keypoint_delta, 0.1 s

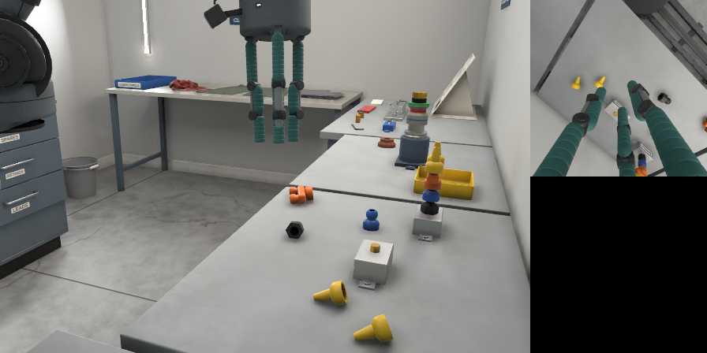R 19 142 669, 3 98 -18, -89 11 44, 41. Camera 369, 0 30 95, 100 -1 0

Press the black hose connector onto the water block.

R514537543482499490514501518
